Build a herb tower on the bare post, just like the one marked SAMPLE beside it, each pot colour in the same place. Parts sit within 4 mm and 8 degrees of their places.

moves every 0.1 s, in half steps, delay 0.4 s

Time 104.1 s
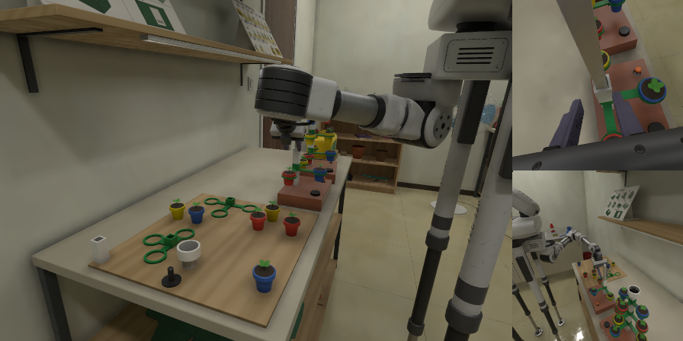C517 R534558510526573564593499463040e513504382

R405550463491500504500
R407550465491500504500
R407552465491500504500
R408550466492500503500
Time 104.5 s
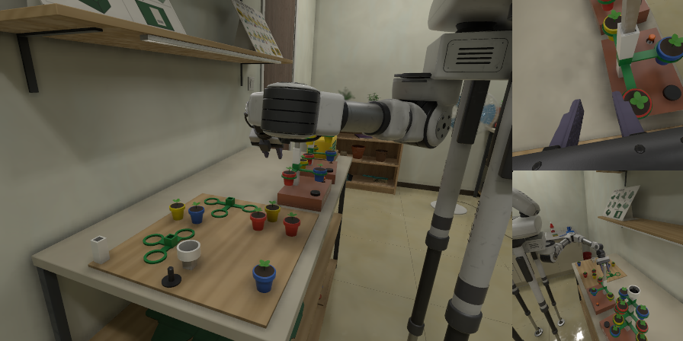C517 R516564500525576560593499463040e515511376

R412548468494500502500
R427542472494500502500
R445532479
R470518490
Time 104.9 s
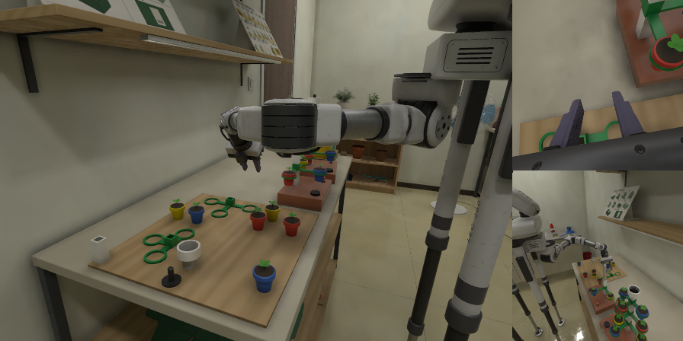C517 R496574493523581555593499462040e515517376

hold
hold
R500500500
R499504498
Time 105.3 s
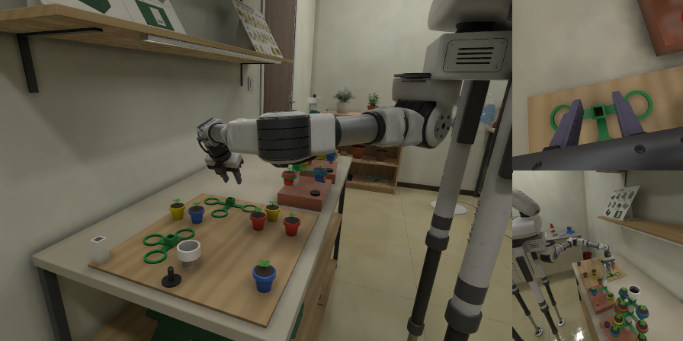C517 R480583487522583552593499462040e513523379

R499518498
R500536500
R500558500
R500568500
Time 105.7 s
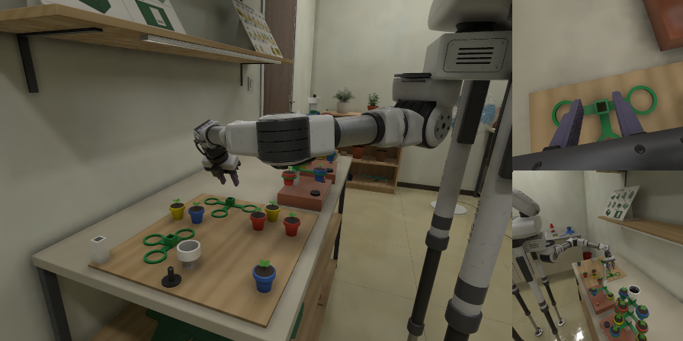C517 R480583487522583552593499462040e513523379

R500566500
R501550502
R500528500
R500510500
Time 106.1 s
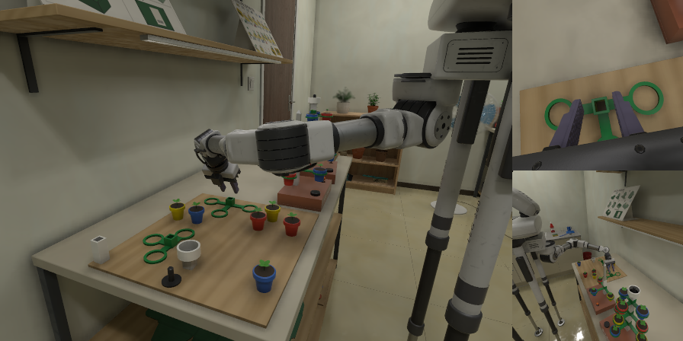C517 R479592486522583552593499462040e513526380

hold
hold
R500500500500500500479
hold
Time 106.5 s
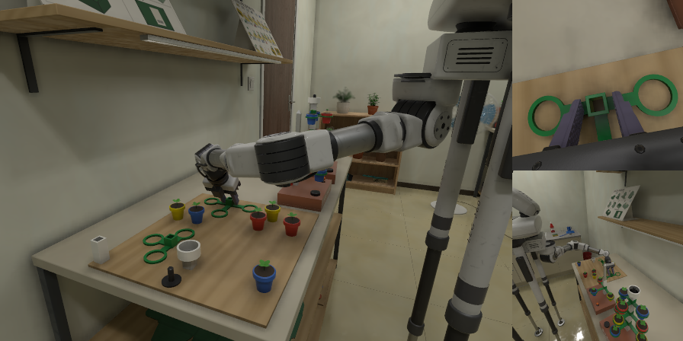C517 R479600487522583552593499462040e513532381

hold
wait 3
R500496500
R500474500500498500500
R501452504500492500500
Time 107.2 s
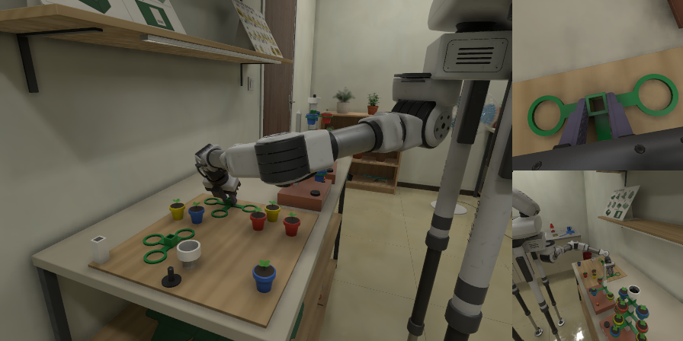C517 R479600487522583552593499462025e513532381

R508440514500480500500
R519442529500468500500
R527442540500462500500
R532442546501460502500e497418510
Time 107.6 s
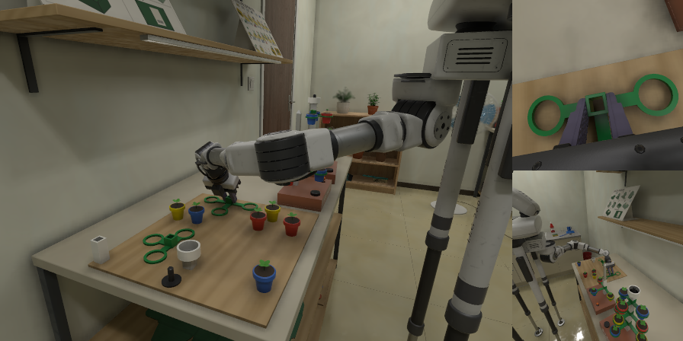C517 R479597487521583552593499463025e513531381

R534444549501460502500e497410520
R536444553502460499500e498402534
R537442557502460499500e500398547
R536442558500460500500e502404556
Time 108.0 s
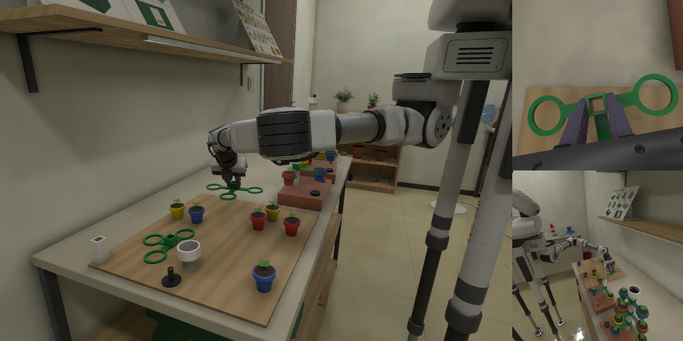C517 R484585493509583555599499485025e513520379

R535440561500460500500e498442554
R534440562502460499500e490482550
R532440563502460499500e484506552
R527438567500460500500e483500565
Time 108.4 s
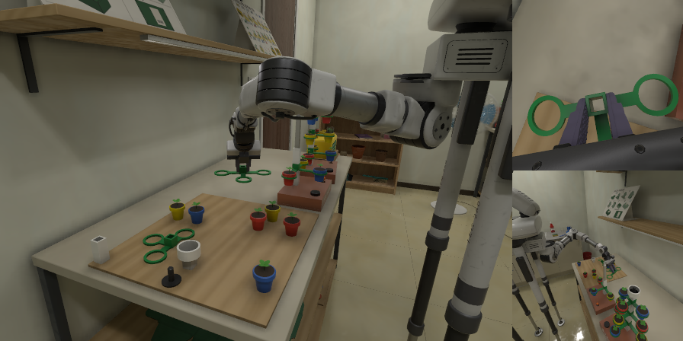C517 R491574504493583556599500512025e513501385

R524434569500460500500e489484583
R517430574500460500500e491486592
R511424576502460499500e495488598
R509420576502462499500e498498601
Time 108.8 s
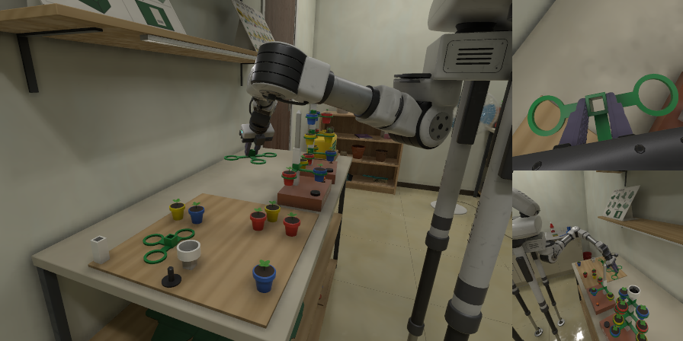C517 R498562516478583552592500539025e511494396

R507410567500464500500e506488595
R515404554500466500500e509492586
R529402526500470500500e510490564
R548408497500476500500e510488540
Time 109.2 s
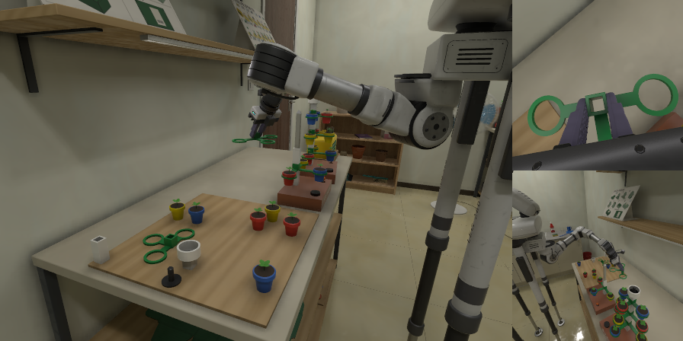C517 R501547531465583544578499563025e509491413

R564418472501478502500e511476519
R577430456500480500500e508484511
R584448445498482501500e508486507
R588466440497482500500
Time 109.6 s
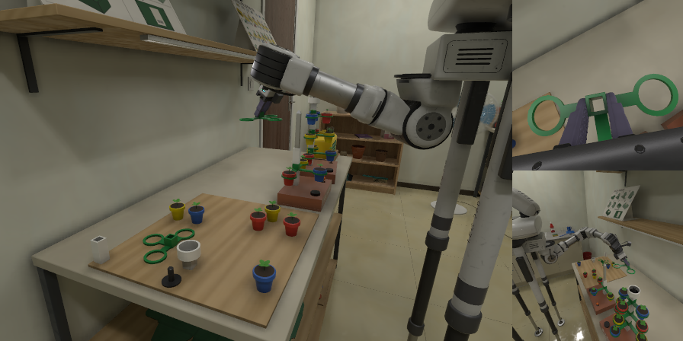C517 R505528540457583535562499579025e511490430

R590486433498482501500
R588502435499482498500
R573516444499486498500
R554522458499488498500
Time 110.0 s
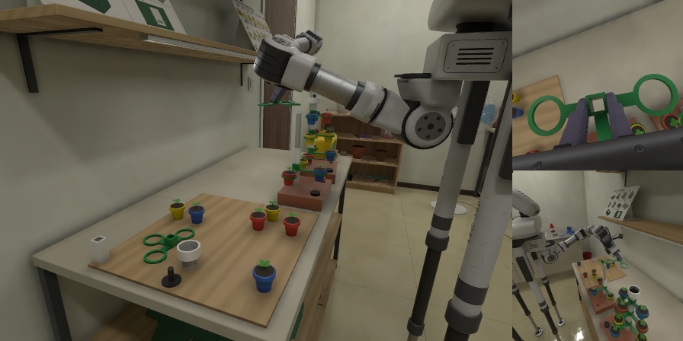C517 R521515531452583529550499586025e512486433

R529518476
R511508492
hold
R500502500
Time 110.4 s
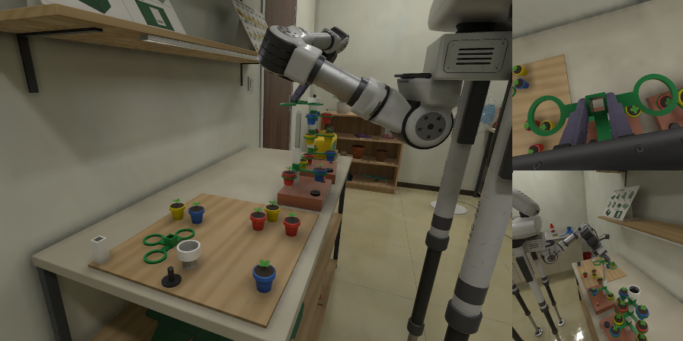C517 R538516518448582523539499592025e515481432

R500504500
R502516499500498500500
R500528500502498499500
R500536500
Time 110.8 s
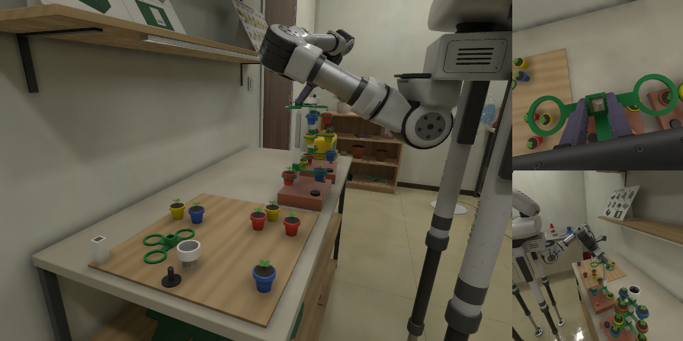C517 R539517517448583522538499592025e515480432

R500540500
R502556499
R500574500e487536510
R500592500
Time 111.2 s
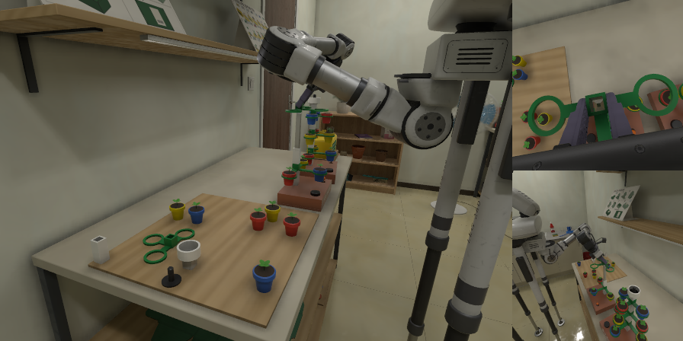C517 R540521517448583522537499593025e515481433

R500600500
R500594500
R500580500
R500558500
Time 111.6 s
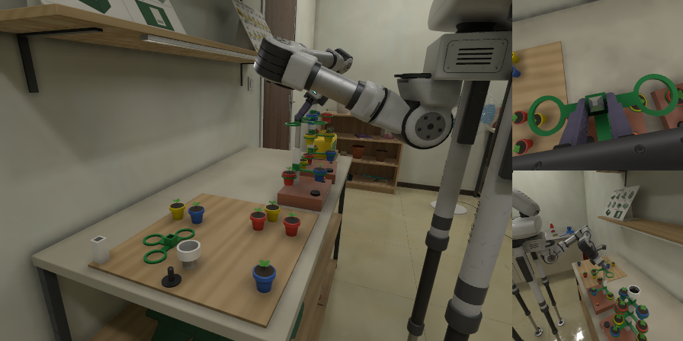C517 R540533516448583522537499593025e513486433

R500538500
R500518500
hold
hold
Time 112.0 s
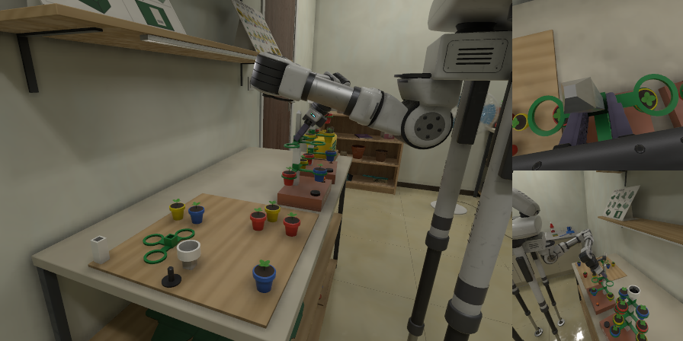C517 R539551516449583522537499593025e510494435

hold
R500498500500500500538
hold
hold
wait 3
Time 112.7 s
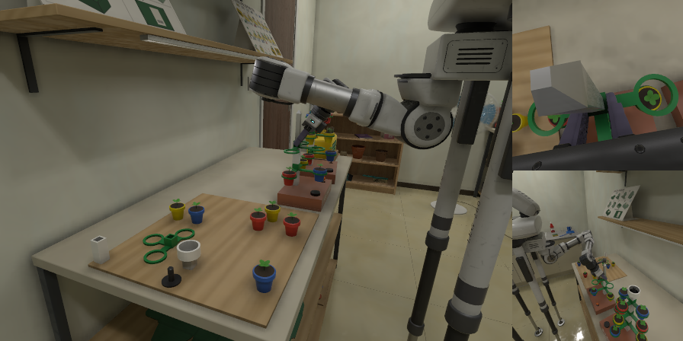C517 R540555516449583522538498593025e510496436

hold
hold
R508490497
R518470491498498501500
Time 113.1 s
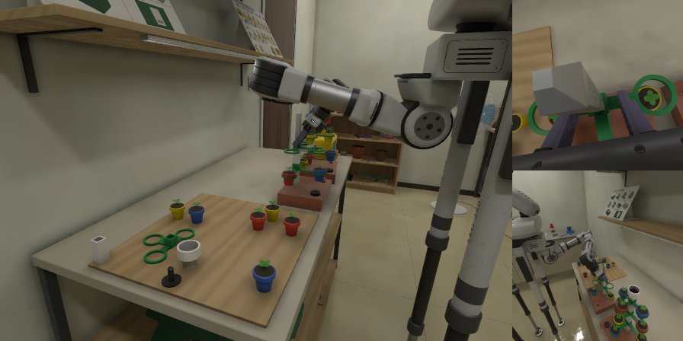C517 R540554516449583522538498593060e510496436

R533446481497496500500
R543428471496494495500
R546424454496490491500
R538430434494486485500
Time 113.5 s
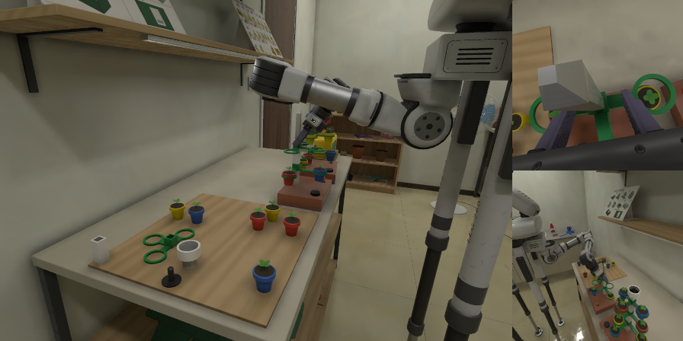C517 R540553516449583522537498593063e510496436

R523448416495480479500
R501472404494476475500e495484409
R484502400493474473500e492498389
R467528405493474473500e489524381
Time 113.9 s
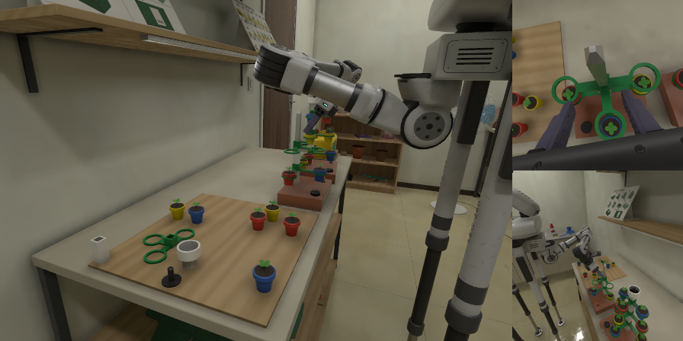C517 R549539509451585517532499595063e512489436

R456552420494478475500e495530379
R446568440496482478500e501536390
R442576451499482481500
R441578457500482483500
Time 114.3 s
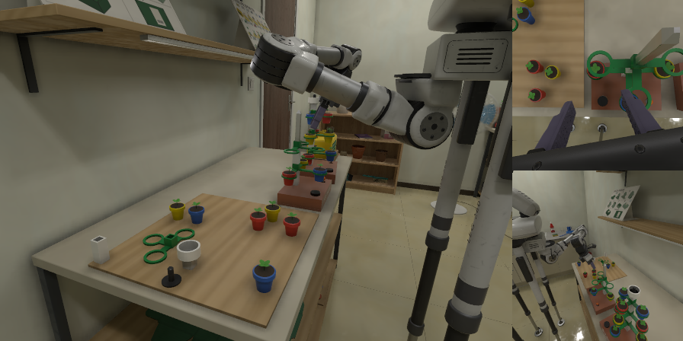C517 R548535490464593507517499599063e511487420

R441580457500484483500
R443578453500484483500
R444578452500484483500
R447578452501484484500
